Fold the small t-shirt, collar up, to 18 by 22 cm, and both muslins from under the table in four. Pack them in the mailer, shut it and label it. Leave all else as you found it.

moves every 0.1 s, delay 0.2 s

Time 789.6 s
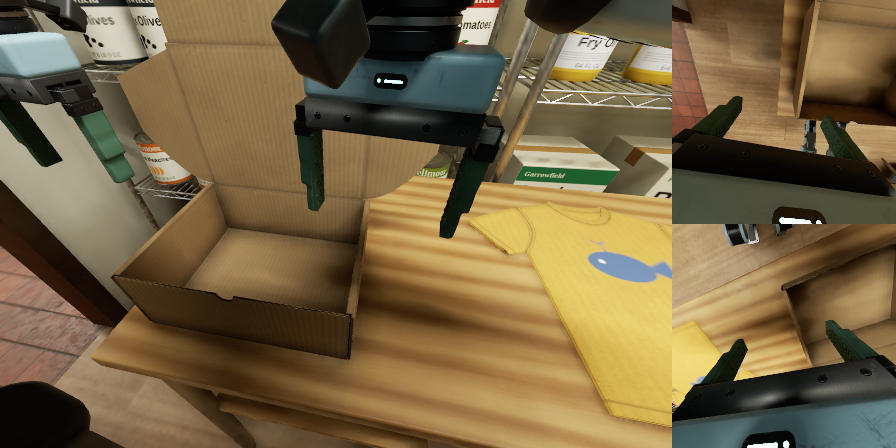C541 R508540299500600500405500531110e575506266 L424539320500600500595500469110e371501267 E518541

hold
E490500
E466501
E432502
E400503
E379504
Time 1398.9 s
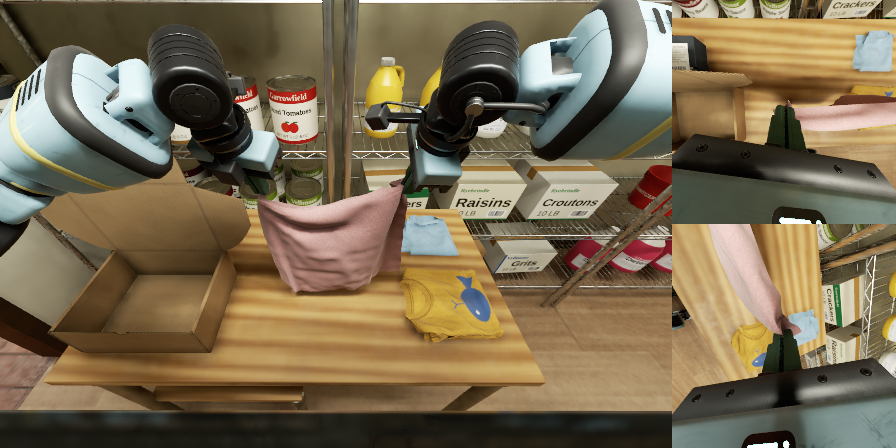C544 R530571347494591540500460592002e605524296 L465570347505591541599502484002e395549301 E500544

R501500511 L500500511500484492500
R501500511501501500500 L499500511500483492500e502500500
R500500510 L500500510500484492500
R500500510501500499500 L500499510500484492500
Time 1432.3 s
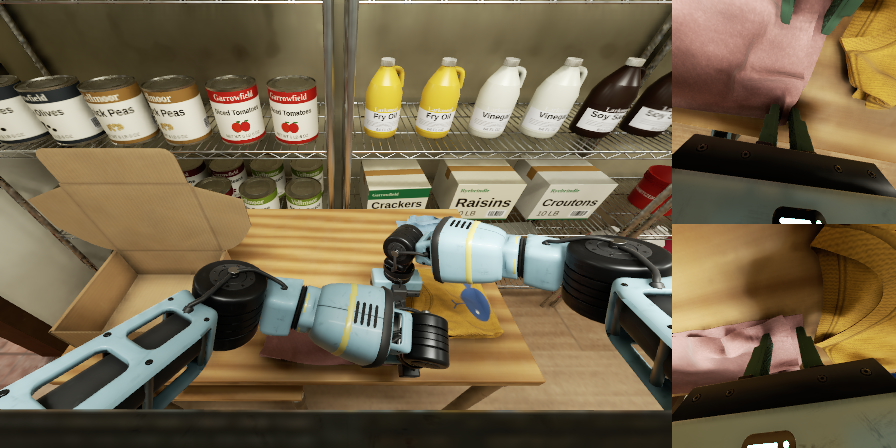C544 R533660332497597477600503500034e591575303 L531660306495598521600505500015e460586299 E500544

R500502500
R500504500
R500505500
R500506500
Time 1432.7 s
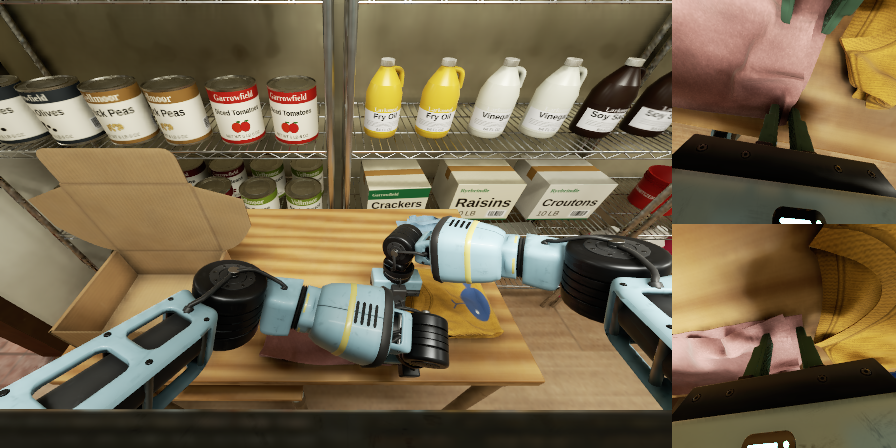C544 R533660333497597477600504500034e590575303 L531660307495598521600505500015e460586299 E500544

hold
R500505500
hold
hold
hold
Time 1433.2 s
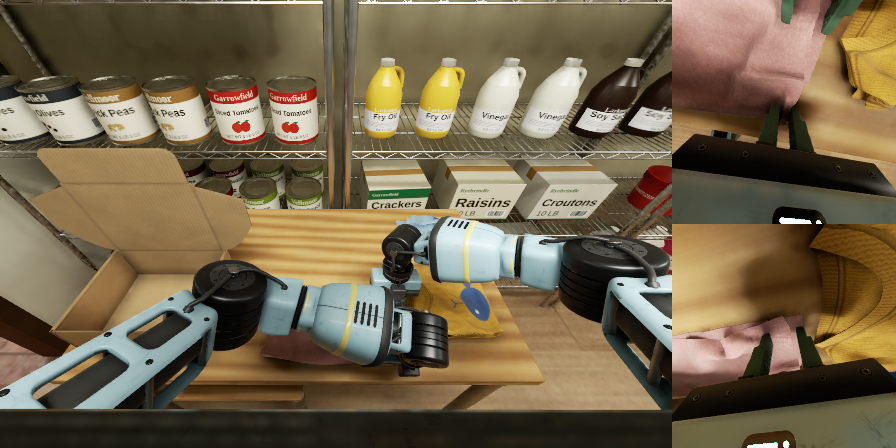C544 R533661333497597477600503500034e590575303 L531660307495598521600505500015e460586299 E500544

hold
R499504500500499501493
R498504500
R496504500500500501490
R495504500500500501493
R496504499
hold
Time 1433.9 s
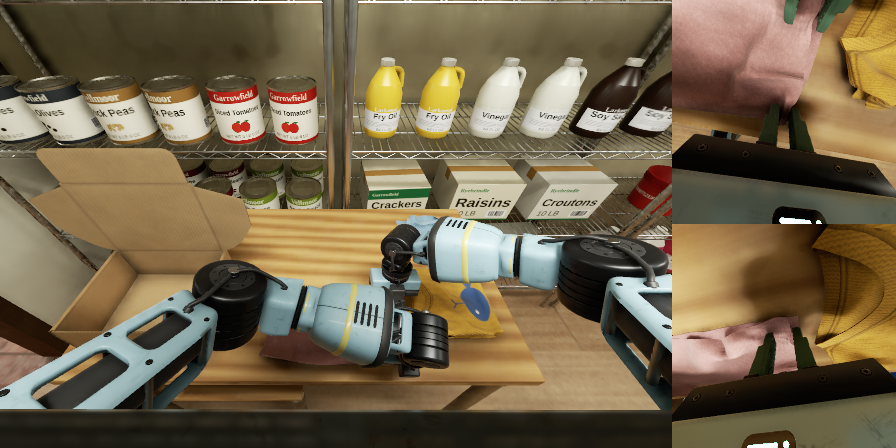C544 R532661333497597477600503500021e589575303 L531660307495598521600505500015e460586299 E500544

R499504499499500501500
hold
hold
R498504499500500501490
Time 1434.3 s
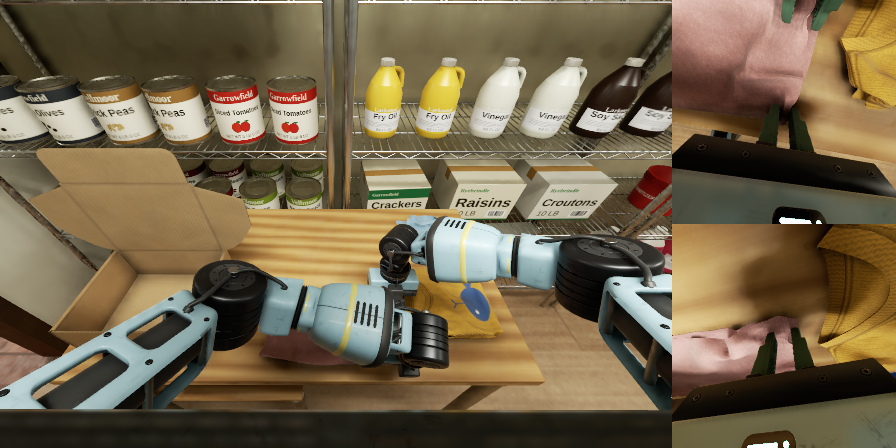C544 R531661333497597477600503500021e589575303 L531660307495598521600505500015e460586299 E500544

R496504499500500501490
R496504499
hold
hold
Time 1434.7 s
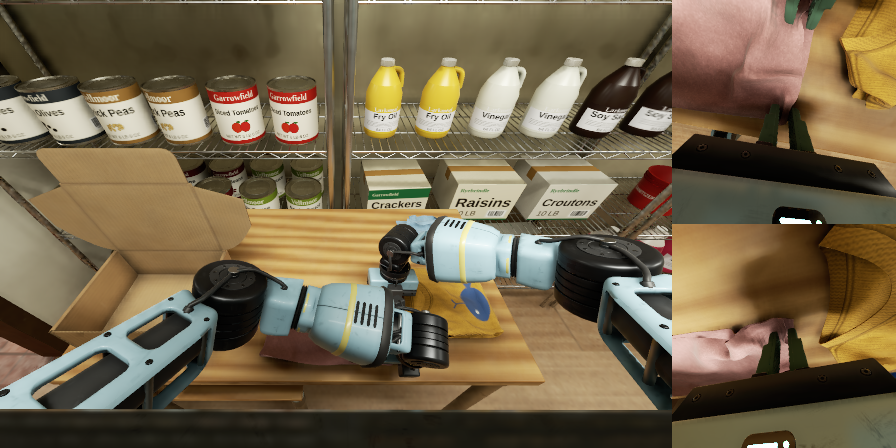C544 R531661333497597477600503500012e588575303 L531660307495598521600505500015e460586299 E500544

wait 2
R500504499499500500508
R502504499
R504504499500500500509
R506504499
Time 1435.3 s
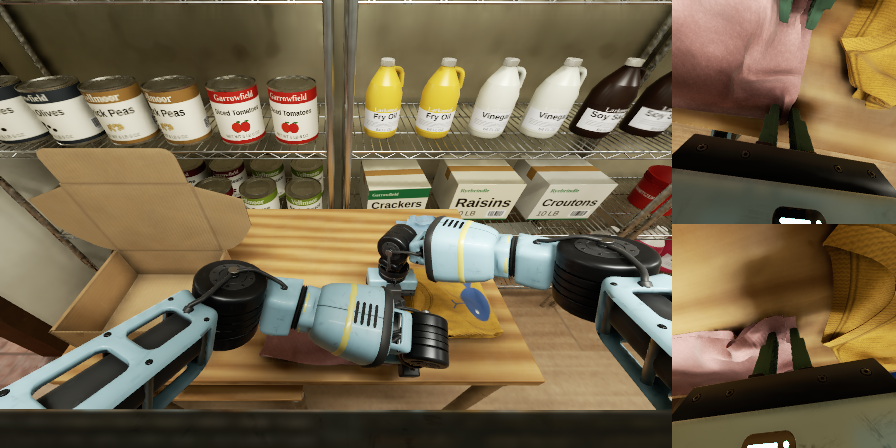C544 R530661333497597477600503500019e588575304 L531660307495598521600505500015e460586299 E500544

R506504499500500500508
R506504500
R505505500
hold
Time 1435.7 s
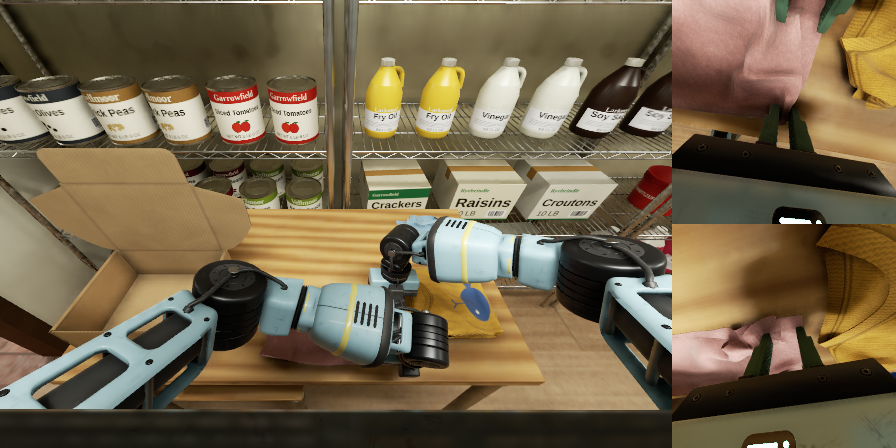C544 R532661333497597477600503500034e590575303 L531660307495598521600505500015e460586299 E500544

R503504499
hold
hold
hold
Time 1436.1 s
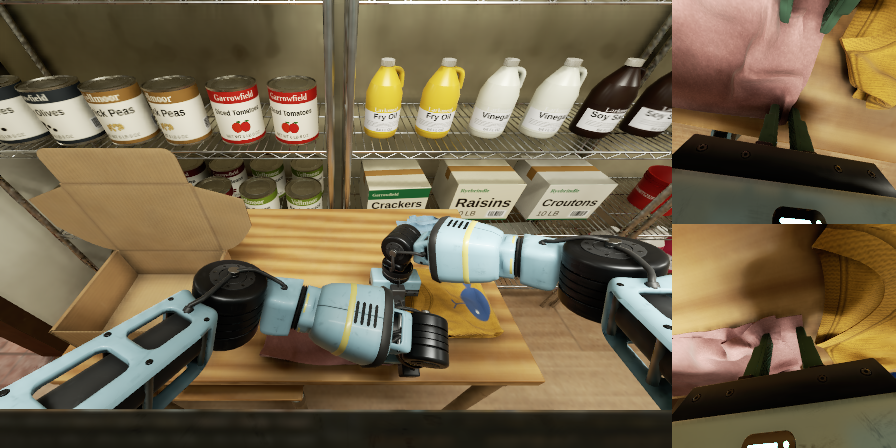C544 R533661333497597477600503500034e590575303 L531660307495598521600505500015e460586299 E500544

R502502500499500499500
R502499499500500498500
hold
hold
hold
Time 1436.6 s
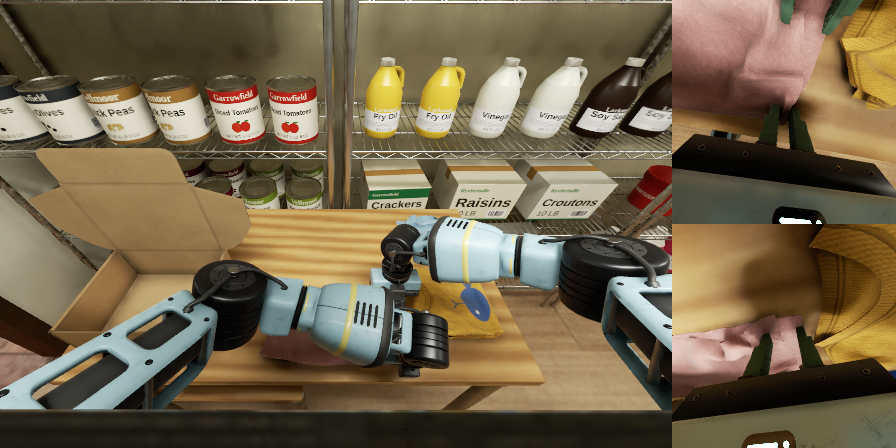C544 R533660332499597478600501500034e590574303 L531660306495598521600505500015e460586299 E500544

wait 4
R500502500
R500504500
R500506500
R500506500
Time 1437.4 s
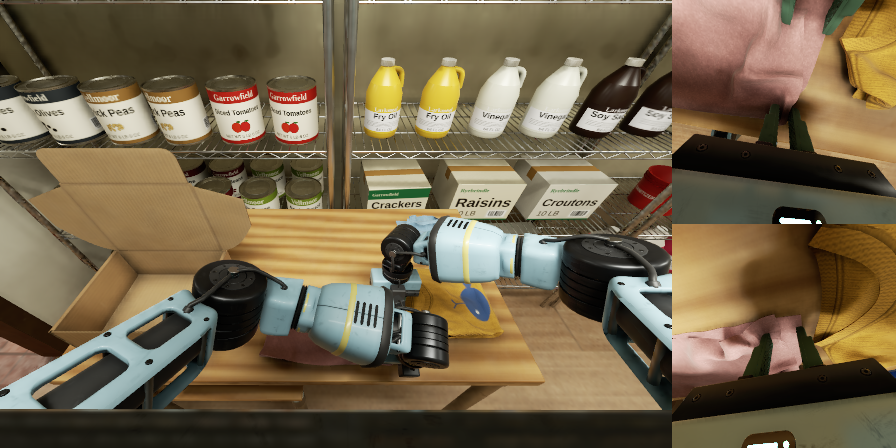C544 R533661333499597477600501500034e590575303 L531660307495598521600505500015e460586299 E500544

hold
R500506500
hold
R500505500
R500504500
hold
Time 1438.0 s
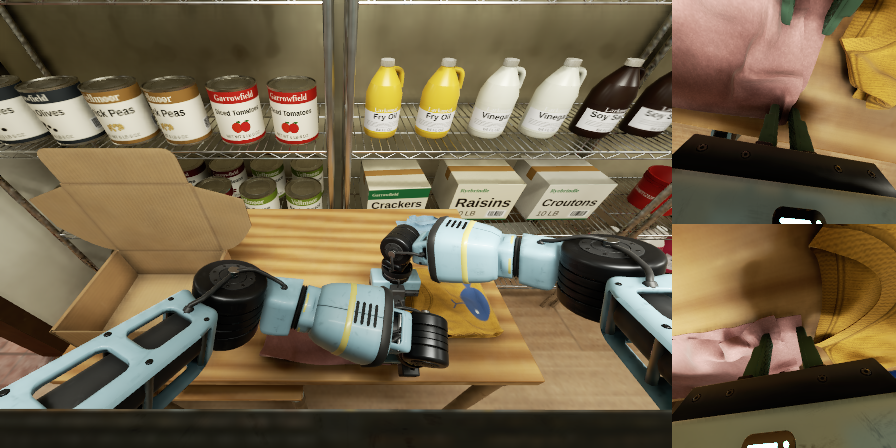C544 R533661333499597477600501500034e589575303 L531660307495598521600505500015e460586299 E500544

hold
R501504500500500500492
R503504500
R504504500499500500490
R505504500
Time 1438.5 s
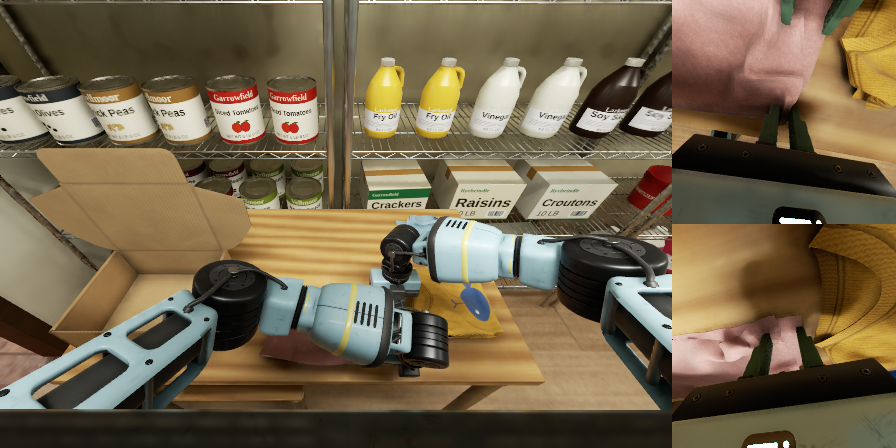C544 R533661333499597478600501500027e590575303 L531660307495598521600505500015e460586299 E500544

R505504500500500500492
R506504500
R505505500
hold
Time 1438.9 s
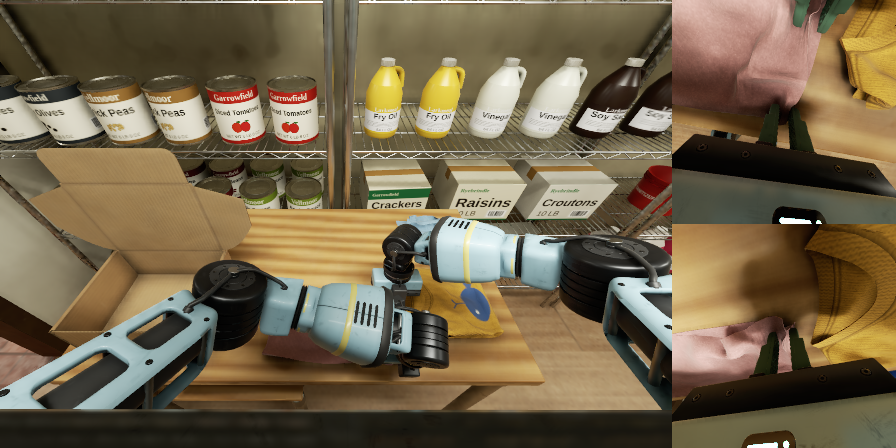C544 R534661333498597477600502500014e591575303 L531660307495598521600505500015e460586299 E500544

hold
hold
R503500500
R503496500500500498508
R500495500500500498500
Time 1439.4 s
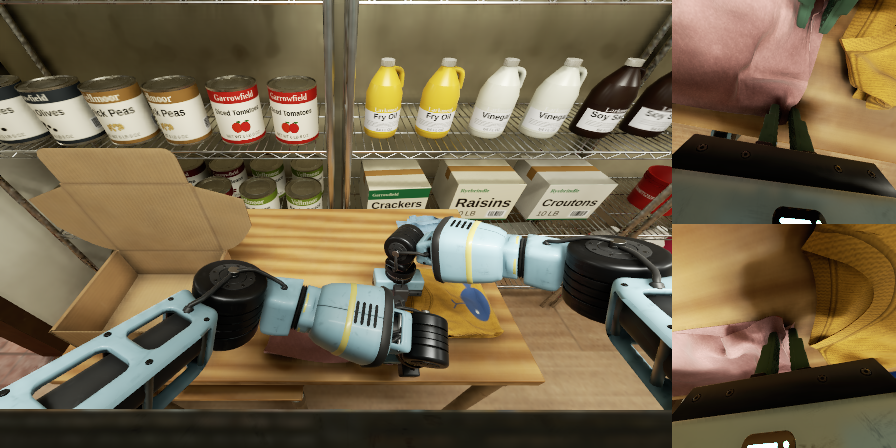C544 R535661333498597477600502500014e591575303 L531660307495598521600505500015e460586299 E500544

R497496500500500499517
R495497500
R495498500
R497501500
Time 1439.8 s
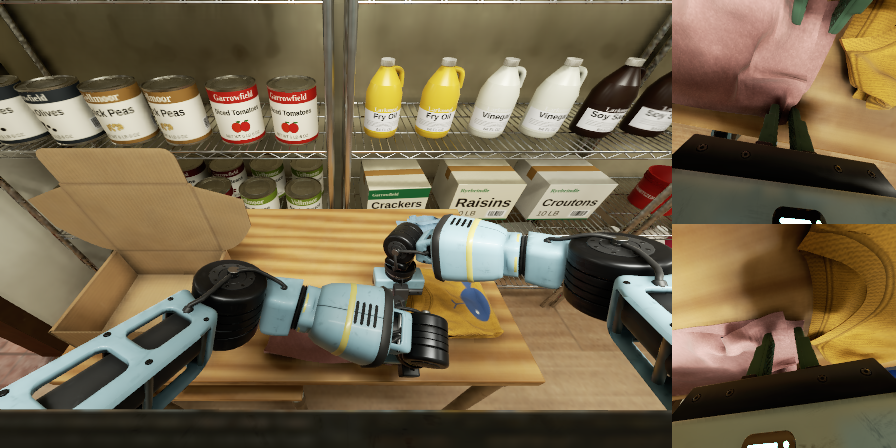C544 R535659333500597477600500500034e591574303 L531660307495598521600505500015e460586299 E500544

R499504500
R500504500
hold
hold
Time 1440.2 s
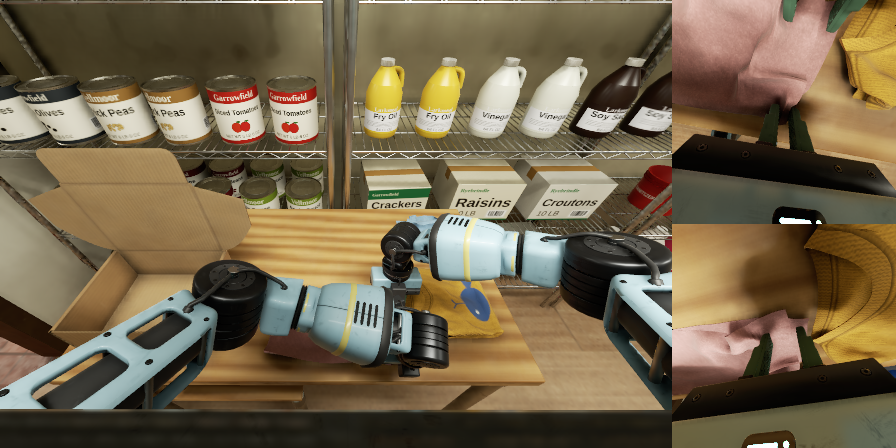C544 R533659333500597477600500500034e590574303 L531660307495598521600505500015e460586299 E500544

hold
R500502500
R500504500
R500505500
R501505500
R501505501
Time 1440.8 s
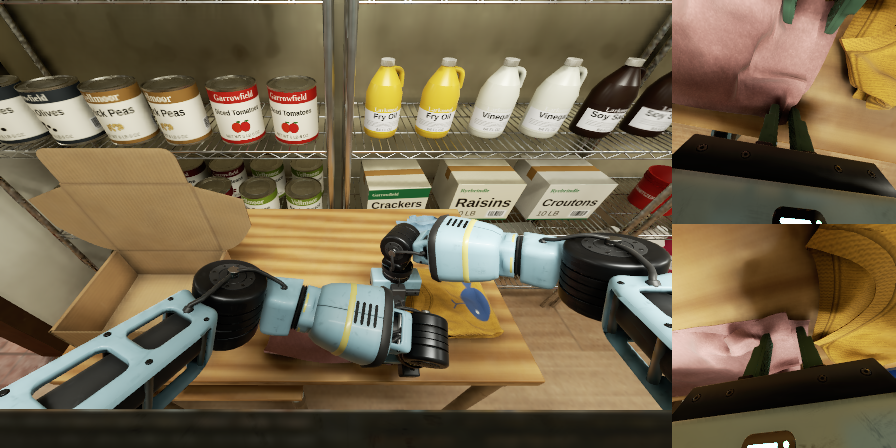C544 R533660333500597477600500500034e589575303 L531660307495598521600505500015e460586299 E500544

R501506500
hold
R501505500
hold
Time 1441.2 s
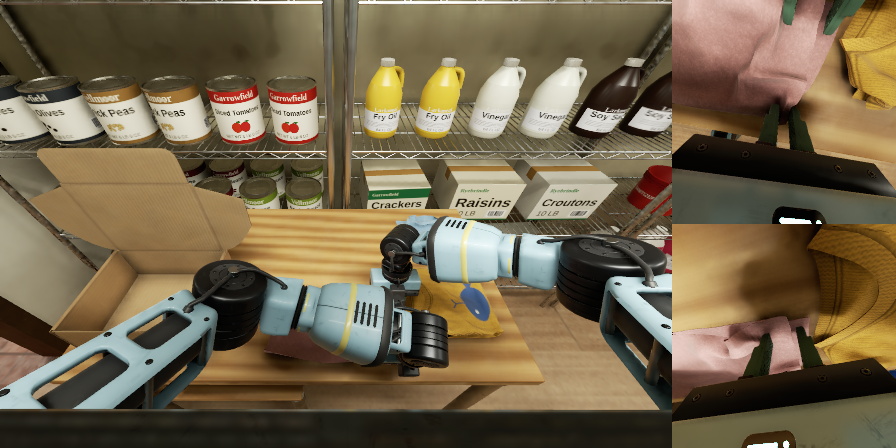C544 R533661333500597477600500500034e589575303 L531660307495598521600505500015e460586299 E500544

hold
R501504500
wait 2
R500504500500500500492
R498504500
R496504500500500500490
R496504500500500499493
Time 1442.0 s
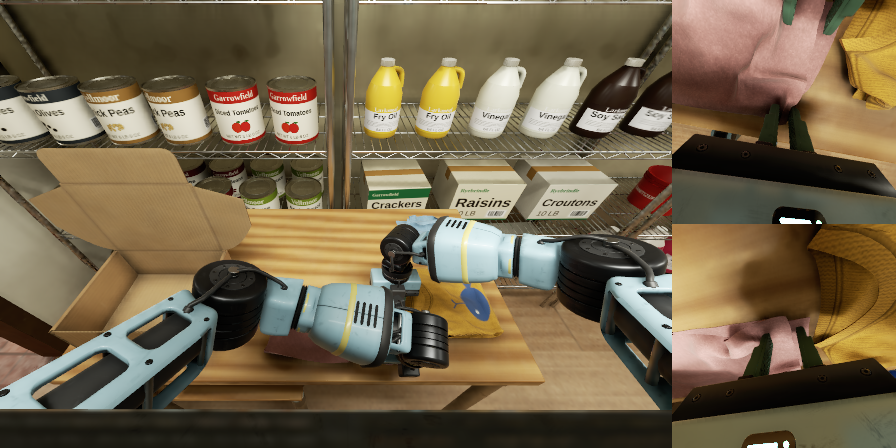C544 R533661333499597478600501500026e589575303 L531660307495598521600505500015e460586299 E500544

hold
R499504499
hold
R500504499499500500500
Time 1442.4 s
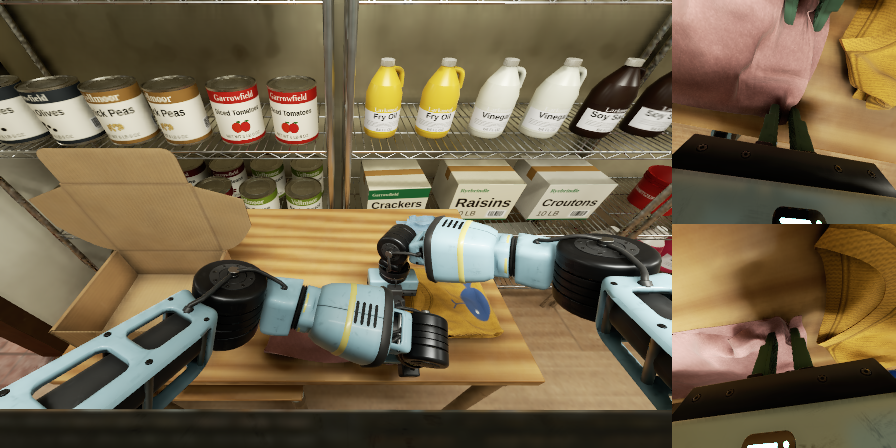C544 R532661333500598478600500500019e588575304 L531660307495598521600505500015e460586299 E500544

hold
hold
R498504499500500500490 L498504500500500500494
R496504499 L496504500
R494504499500500500491 L496504500499500500494
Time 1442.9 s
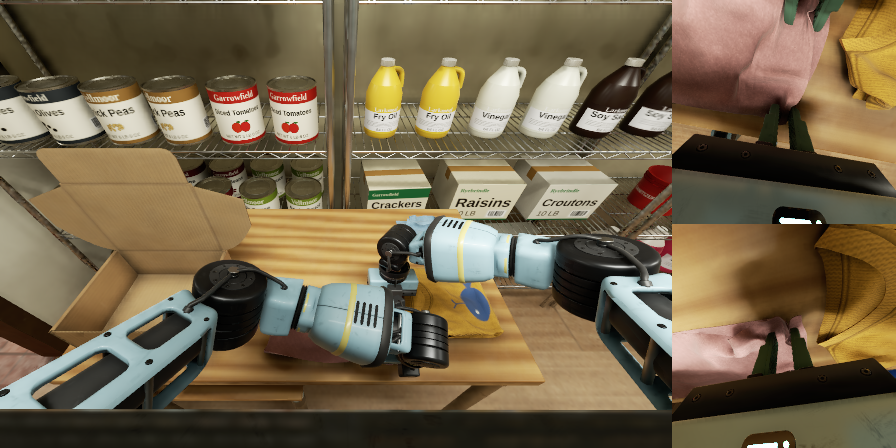C544 R532661333500597477600500500019e588575304 L531660307495598521600505500011e460586299 E500544

R496504500500500500495 L496504500
R497504500499500500495 L497504501
hold
hold
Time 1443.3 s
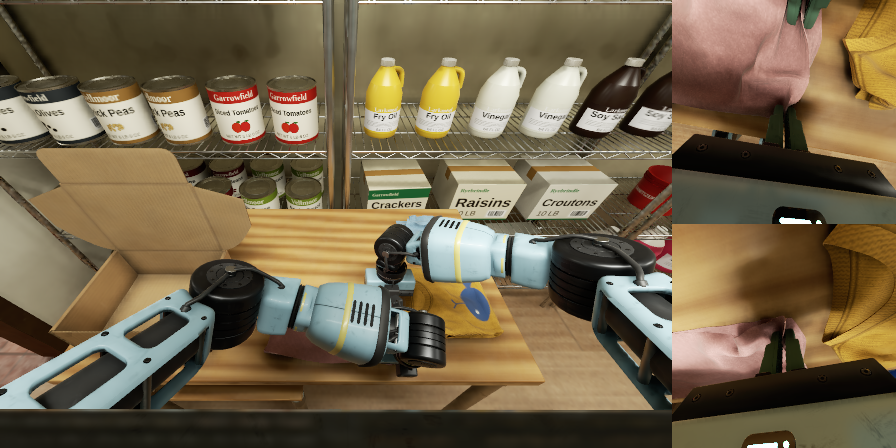C544 R530661333500597477600500500006e586575304 L530660307495598521600505500005e459586299 E500544

L498504501500499500490
hold
hold
L498504500500500501500
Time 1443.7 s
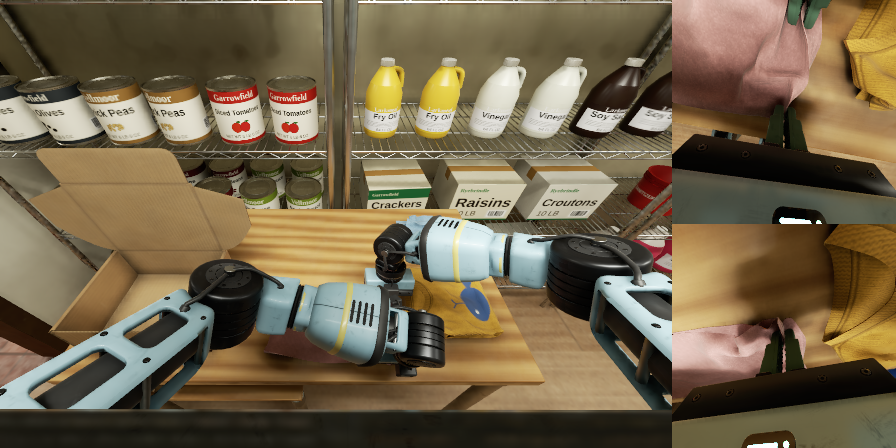C544 R530661333500597477600500500006e586575304 L530660307495598521600505500004e459586299 E500544

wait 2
R500503499
L498503501
R500502500500500500490 L498502501
R500501500 L498501501
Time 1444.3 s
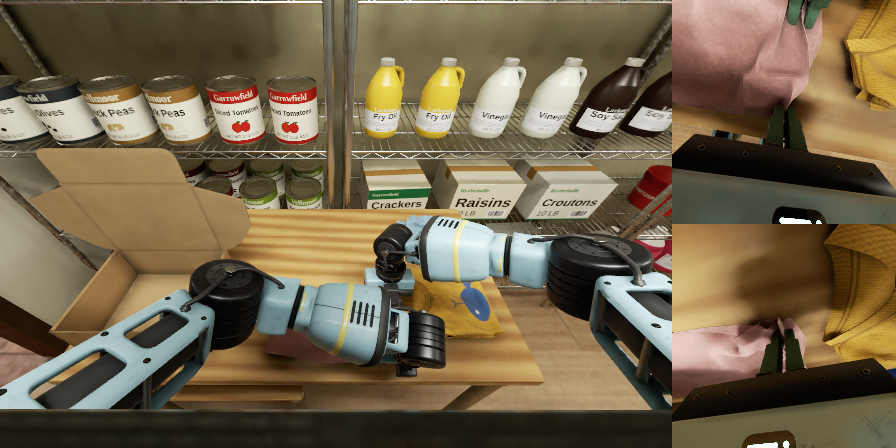C544 R530660333500597477600500500006e586575304 L530660307495598521600505500004e459586299 E500544

R500501500 L499500500
hold
L500500500
R501503499
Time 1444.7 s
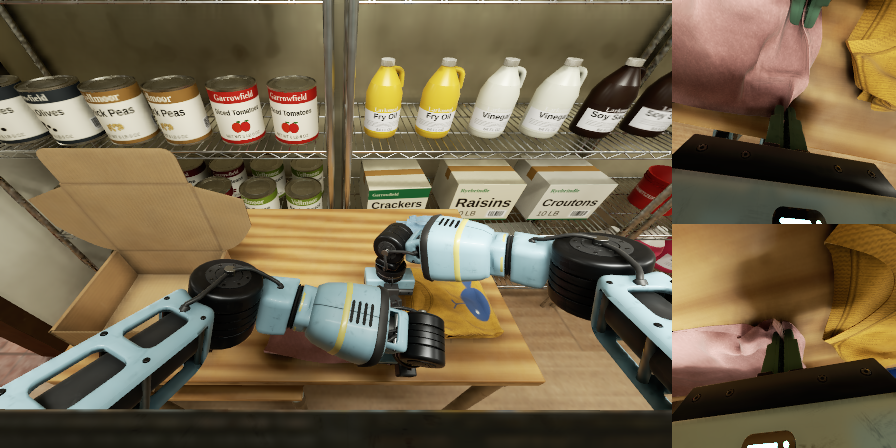C544 R530660333500597477600500500003e587575304 L530660307495598521600505500004e459586299 E500544

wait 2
R501500500 L499497500
R499495500 L497492500
R498490500 L496488500
R495485500 L496485500
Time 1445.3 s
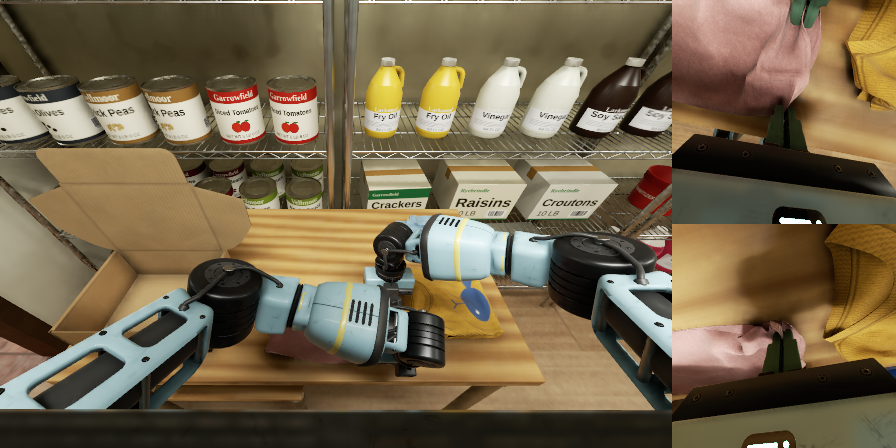C544 R529659333500597477600500500002e587574304 L529658306495598521600505500004e458585300 E500544

R495482500 L495482500
R494480500 L494481500
R494481499 L494482500
R494484499 L494484499e494490506
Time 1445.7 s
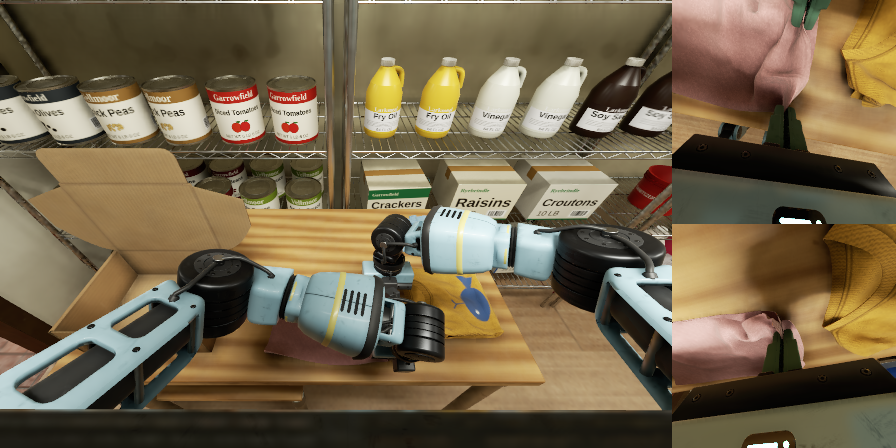C544 R527651333500597477600500500002e587571305 L527651307495598521600505500004e455582302 E500544

R496488500 L496488500
R498493500 L498493500
R499497500 L499497500
hold
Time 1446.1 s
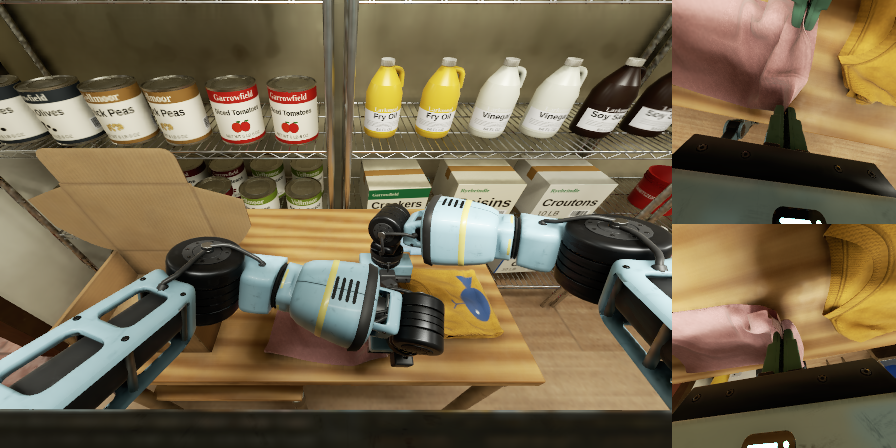C544 R525645333500597477600500500002e587568306 L525645307495598521600505500004e453578304 E500544

hold
hold
R498496500 L499496499
R496490499 L497490499
R493483499501499501500 L495484500500500499500
